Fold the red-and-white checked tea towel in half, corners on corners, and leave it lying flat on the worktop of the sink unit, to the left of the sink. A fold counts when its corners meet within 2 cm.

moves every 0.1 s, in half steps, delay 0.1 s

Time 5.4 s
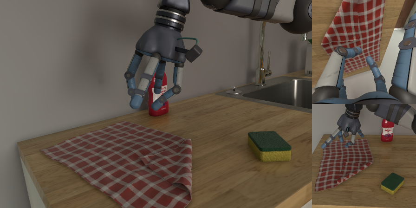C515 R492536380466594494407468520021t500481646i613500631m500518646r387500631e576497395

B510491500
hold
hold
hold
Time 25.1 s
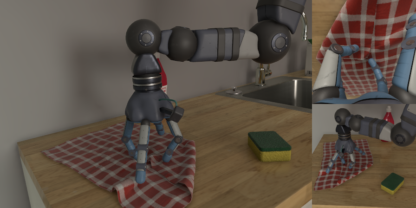C515 R496568380500600499402500519040t500472646i612500631m500528646r386500629e562511393

R500502500
hold
Rt500499501
Rt500500501m500499501
R506500500t500504500m500496500
R512500497502500500500t500508500m500492500
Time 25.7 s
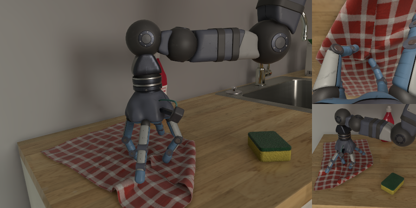C515 R497568380500600500402500519035t500475646i615500629m500526647r386500629e562511393

R514502497t500510500m500490500
R512500497t500501500m500497499
R510500499t500505498i497500503m500492497r503500503
Rt500508496i494500505m500487494r506500505
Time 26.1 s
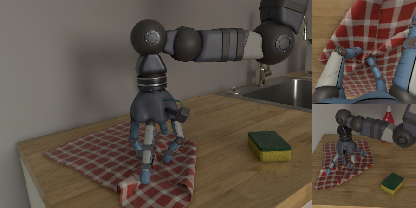C515 R499568380500600500402500519022t500481646i614500629m500519645r386500630e564512394

Rt500509497i494500505r506500505
R498500500i494500505r506500505
Ri494500505r506500505
Rt500495504i506500495m500507506r494500495
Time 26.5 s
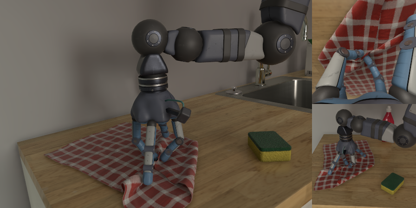C515 R499568380500600500402500519003t500489643i607500636m500508641r394500636e564512394

Rt500496502i507500494m500506504r493500494
R500502500t500501500i504500497m500499500r496500496
Rt500505498i496500503m500494497r504500503
R500502500t500504499i493500506m500495498r506500505
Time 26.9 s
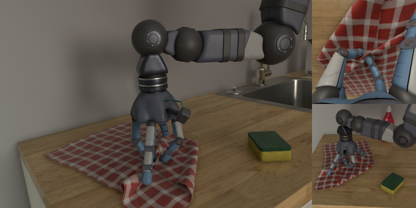C515 R499568380500600500402500519003t500490644i609500634m500509643r390500633e564512394

R500504500t500501500i494500505m500499500r506500505
Rt500499501m500502502r507500505
R500504500t500498501i500500499m500503502r502500502
Ri502500498m500503502
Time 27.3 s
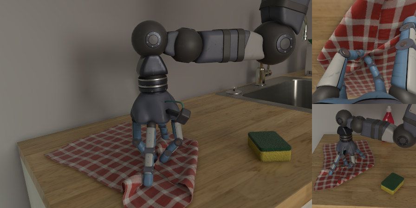C515 R499568380500600500402500519003t500490644i605500638m500509644r396500638e564512394

Rt500497502i504500497r498500498
Ri506500495m500504502r496500497
Ri507500494r497500497
R502504500i506500495r497500498
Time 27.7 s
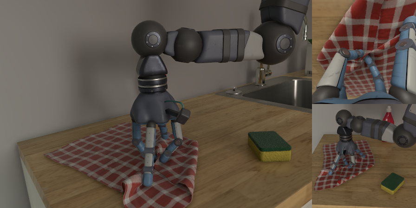C515 R499568380500600500402500519005t500489645i606500636m500510644r393500635e564512394

Ri504500497r498500498
R500504500t500494502i504500497m500506502r497500498
R498504500t500486503i504500497m500514503r497500497
R496504502t500479502i504500496m500520502r496500497
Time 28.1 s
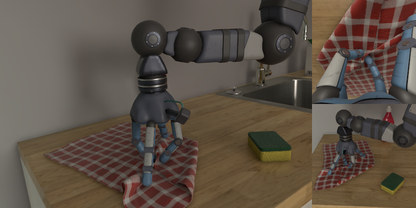C515 R498568380500600500402500519017t500483645i610500633m500517645r391500634e564512394

R494506502t500480502i504500496m500520502r496500497
R494506502t500483501m500516501r496500496
R492504503t500486502m500514502r496500497
R492506503t500488502m500513502r496500496
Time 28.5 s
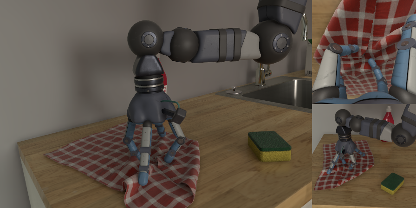C515 R496568380500600500402500519047t500467645i609500634m500530645r388500631e562511393

R492506503r497500497
R494504502t500497501i505500496m500503501
R496504500t500505499i503500497m500494499r502500502
R496504500t500509498i499500500m500488497r506500505
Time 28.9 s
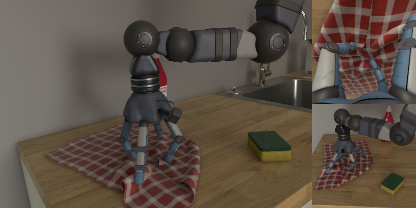C515 R495568381501600500402501519050t500465646i611500632m500531645r386500630e560511393

Rt500509498i495500504m500489497
Ri495500504m500492498r506500505
Rt500495503i509500493m500509503r495500496
Rt500492504i509500492
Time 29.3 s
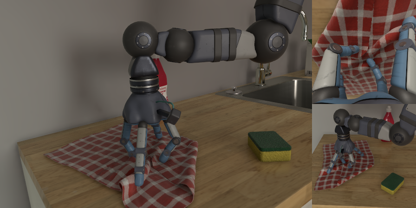C515 R495568381500600500402500519038t500472645i608500635m500526645r389500632e560511393

Rt500491504m500510503
Rt500492503
Rt500493502i505500496m500504501
Rt500493502
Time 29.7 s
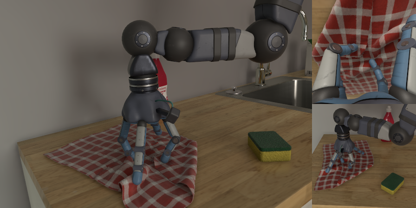C515 R495568381500600500402500519047t500468647i610500633m500532646r386500629e560511393

Ri503500497
Ri503500497m500503501
R502494500t500502501m500499501
R504482500t500507500m500494500
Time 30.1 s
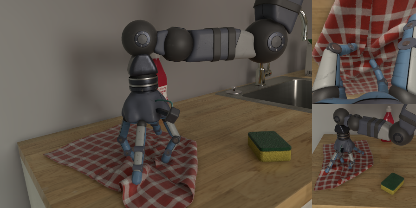C515 R495567381501600500402501519049t500467648i611500632m500533647r386500629e560511393

R508472497500498502500t500512499m500490500
R519468487498490506500t500512499m500488500
R532472476497482510500t500511500m500488500
R544484467497476514500t500511500m500488500
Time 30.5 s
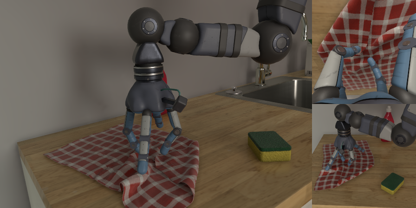C515 R499561378496600499401496512024t500481647i611500632m500521647r386500629e565512393

R548494465497472516500t500506499m500493499
R546500465497470516500t500505499m500494499
R540506467497474512500t500504498i503500498m500494497
R534522474497484508500t500500501i503500497m500499500
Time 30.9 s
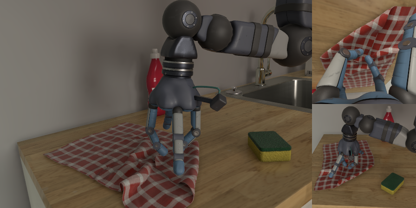C515 R509561369485599495402484490006t500489646i613500631m500511646r386500629e578514396

R525532480t500499500m500499500
R517532489498498500500t500503499i499500500m500495498r501500501
R508524493t500501500i501500499m500501500r500500499
Rt500503499i500500501m500497499r501500500
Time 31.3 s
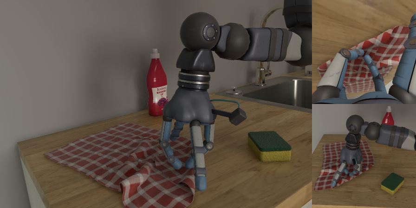C515 R512567367484599493402483488004t500490646i614500630m500510645r387500631e583515397

R500502498t500498501i502500499m500502502r499500499
hold
R500500500t500498501r497500498
Rr496500497
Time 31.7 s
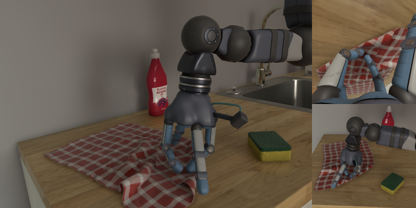C515 R512567367484598493402483488006t500489646i614500629m500511647r387500631e583515397

Rr498500498
hold
R500502500r499500499
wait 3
R510502495t500499501
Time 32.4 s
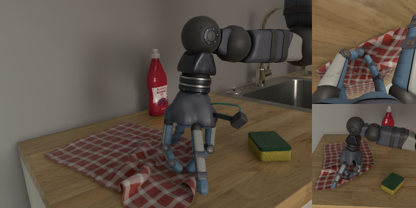C515 R512567367484598493402483488006t500489646i615500629m500511647r387500631e583515397

R523502490
R531502490
R533502488498500498500t500498501
R533502488t500497501
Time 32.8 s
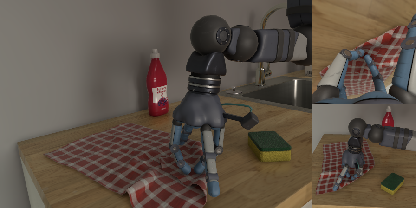C515 R518567365484598493402484489005t500490646i615500629m500511647r387500631e587515399

R535502488498500498500
R535502488t500496502
R535504486498500498500
R533502486
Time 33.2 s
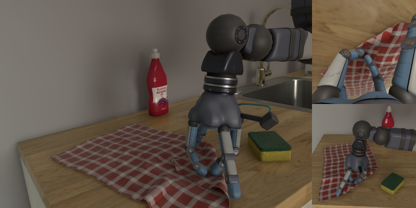C515 R526567361485599491402484489005t500490646i615500629m500511647r387500631e591514402

R533502488498500498500t500496502
R533504488t500496502
R531502488498500498500t500495502
R522502493
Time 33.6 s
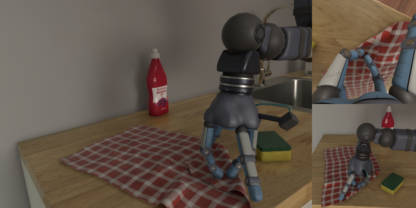C515 R532567359486599490402485489006t500490646i615500629m500511647r387500631e594514405

hold
hold
R500484500t500495502m500501500
R498470502t500491502m500504500
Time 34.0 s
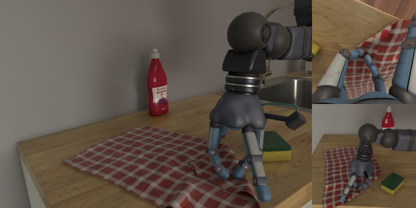C515 R533565359486599490402485489010t500485648i615500629m500512647r387500631e595514405

R486468507502506496500t500492500m500508500
R475474516503514492500t500493499m500510500
R461484521505520490500t500493499m500512500
R458494527509524487500t500494499m500509500
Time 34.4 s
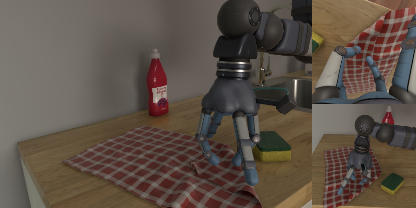C515 R529561362491599493400491498028t500477647i615500629m500521647r387500631e589514401

R456498527509528487500m500506500r498500498
R460502527507526487500
R469518522505518490500
R479532513504510494500
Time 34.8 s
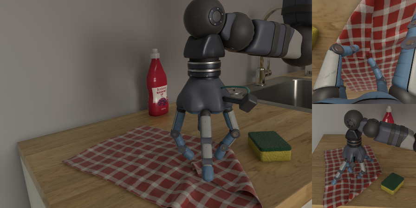C515 R520562368500600499401500515038t500473647i615500629m500527647r387500631e580514396

R490532505
R498526502
R502516500
hold
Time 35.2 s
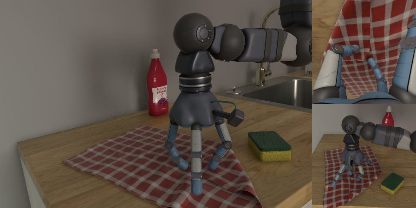C515 R519568369501600500401501517038t500473647i615500629m500527647r387500631e579514396

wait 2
R502500500t500501500m500498500r498500498
R506498500t500505500m500495500
R508498499t500508500m500491500
R506500498t500505500m500495500
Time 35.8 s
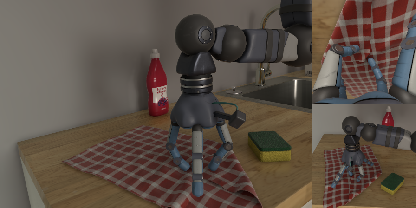C515 R520567368500600500401500517029t500478647i615500629m500523647r388500631e580514396

R506500498t500505500m500494500
R506500500t500501500m500498499
R508500499t500504498i499500501m500493497r499500499
R506500498t500507497i496500504m500489495r502500501
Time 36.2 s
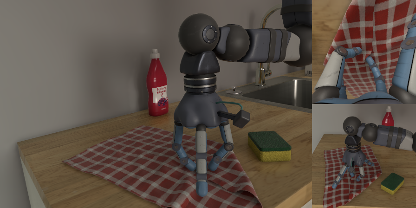C515 R521567368500600500401500517020t500481646i615500629m500518646r388500631e581514396

Rt500508496i492500506m500488494r505500504
R502500500i493500506m500492496r506500505
Rt500497503i504500496m500507504r493500494
Rt500495503i506500495m500507504
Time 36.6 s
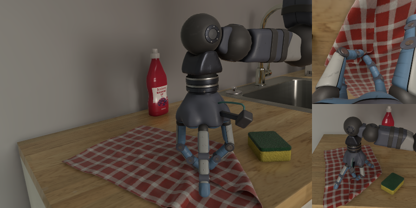C515 R522567368500600500401500517004t500488643i610500634m500508642r394500636e582515397

Rt500500501i502500498m500500501r495500495
Rt500498501i504500496m500504502r496500497
hold
R500504500i504500496
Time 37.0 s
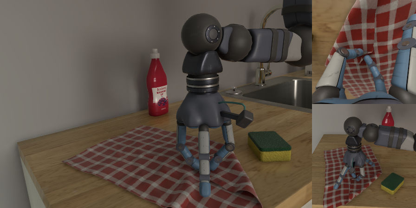C515 R522567368500600500401500517013t500485646i610500633m500514646r386500630e582515397

R500506500m500502501
hold
R500504500i507500494
hold
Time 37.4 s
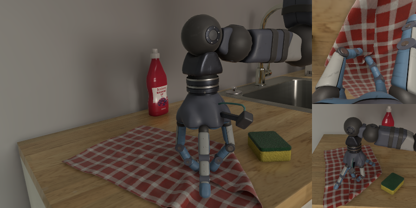C515 R522568368500600500401500517015t500485646i612500631m500515646r385500629e582514397

Rt500499501i504500496
Rt500501501m500499501
Rt500504501m500496501
Rm500496500
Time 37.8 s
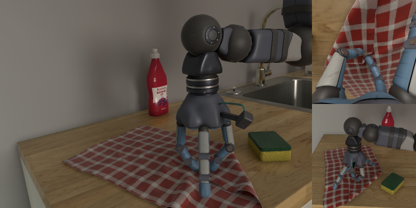C515 R522568368500600500401500517009t500488646i614500629m500513647r385500629e582514396

Rt500504500m500495500
Rt500505500m500495500
Rm500495500
Rt500504500m500495500
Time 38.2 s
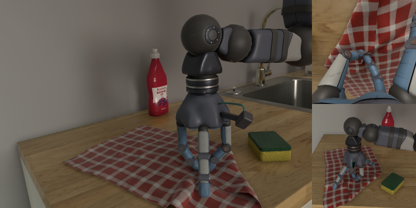C515 R522568368500600500401500517001t500492647i615500629m500509647r385500629e582514396

Rt500501500m500498500
Rt500505498i499500501m500493497r501500501
Rt500509495i496500503m500488493r505500504
Rt500511494i494500505m500485491r506500505
Ri494500505r506500505
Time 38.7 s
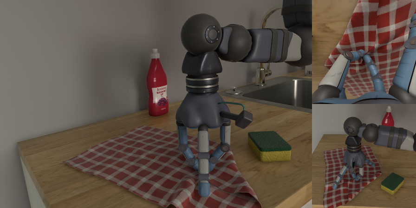C515 R522568368500600500401500517000t500492647i611500632m500509647r389500632e582514396

Ri494500505r506500505
Ri494500505r506500505
Ri493500504r507500505
Ri493500504r506500504
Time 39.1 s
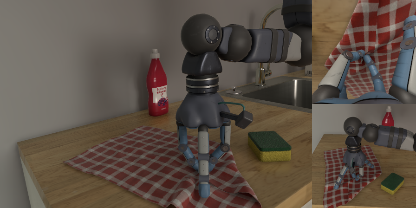C515 R522568368500600500401500517000t500492647i604500638m500509647r396500638e582514396

Ri493500504
R502502502500500500500i493500504r504500502
R498488502498500504500i494500503r504500502
R492474501497500508500i494500503r504500502
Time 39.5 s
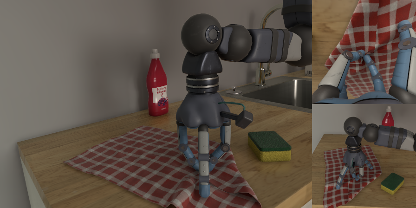C515 R522566368498600499401498517000t500492647i594500642m500509647r403500642e582515397

R480468499497502510500i495500503r504500502
R470470498495504512500i496500502r504500502
R468474498493504514500r504500502
R474482500495502512500r504500502
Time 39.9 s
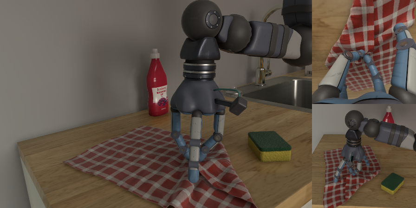C515 R515560367488599495402490520000t500492647i590500645m500509647r407500644e582515397

R486492499
hold
R500500500
Rr501500500
hold
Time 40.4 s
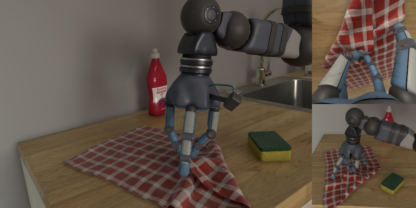C515 R514559367487599494403488519000t500492647i590500645m500509647r410500645e582514397

R494500500500502500500r501500500
R478500501500502502500
R460500505498500504500
R444500506499500508500
R438502508499502510500
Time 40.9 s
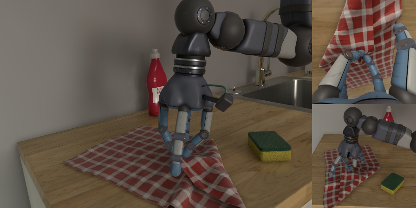C515 R508559368485599494403487520000t500492647i590500645m500509647r411500645e577514395

R435500512499502510500
R437500516499504510500
R439500522499508508500
R442498530498512506500
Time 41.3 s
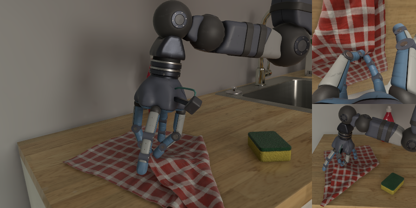C515 R494559371478597493405480523000t500492647i590500645m500509647r411500645e569513394

R444496536498516506500
R450498537498518504500
R458498537498516504500
R466498532500514504500
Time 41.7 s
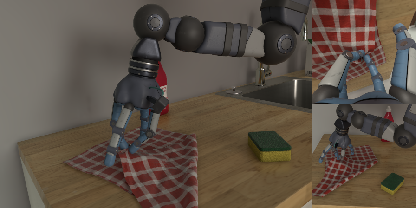C515 R481558379473596495409477536000t500493647i590500645m500509647r411500645e562511394

R483500519
hold
hold
hold
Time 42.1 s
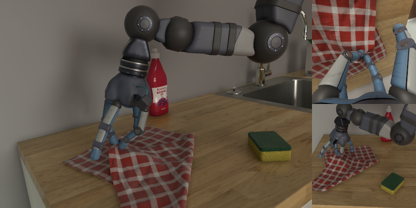C515 R479558382472596496411476539000t500493647i590500645m500509647r411500645e561511394

hold
R495500510498504500500
R492500525498510500500
R488500535496520500500
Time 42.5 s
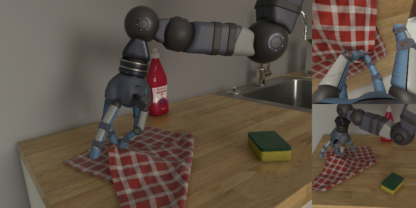C515 R478558384472596496412476542000t500493647i590500645m500509647r411500645e560511395

R487500541496528498500
R487500545496530498500
R489500551496530500500
R495500550496530500500
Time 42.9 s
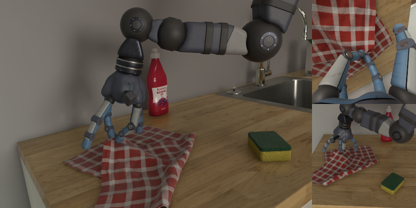C515 R475559394472596499423479561000t500493647i590500645m500509647r411500645e558510397

R497500550494530500500
R499500550494532500500
R501500548496532500500
R503500548496530500500
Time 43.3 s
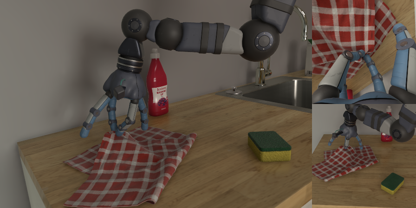C515 R475558405472596502440482578000t500493647i590500645m500509647r411500645e558510400

R505500540496524500500
R504500524498514500500
hold
hold
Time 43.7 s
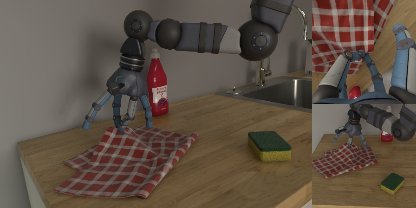C515 R476558410473596503450483585000t500493647i590500645m500509647r411500645e558510401

hold
hold
R505502508500506498500
R509504517498512498500
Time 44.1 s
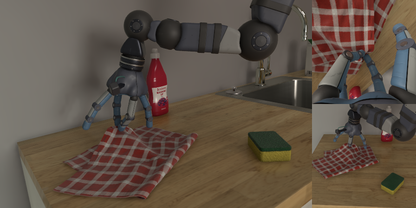C515 R476559412473596504452484586000t500493647i590500645m500509647r411500645e558510401

R510506523496516496500
R512506523496516496500
R512504523498518496500
R515506521498518494500
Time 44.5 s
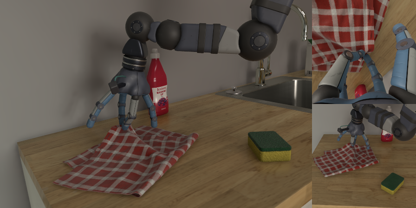C515 R479560416476597504462487592000t500493647i590500645m500509647r411500645e559510402

R516504523496518494500
R513504519496516496500
R509502511498510498500
hold
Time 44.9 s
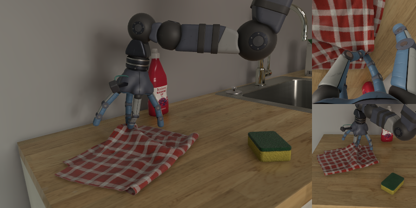C515 R481561420479598504472490596000t500493647i590500645m500509647r411500645e559510403

hold
hold
hold
R510500505500506498500
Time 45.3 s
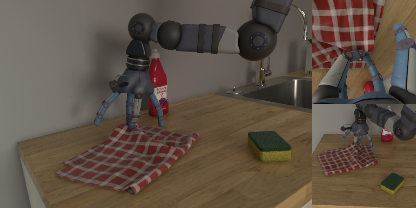C515 R481561420479598504472490596000t500493647i590500645m500509647r411500645e559510403

R523500511500514498500
R529500512498516498500
R529500510498516498500
R529500508498516496500
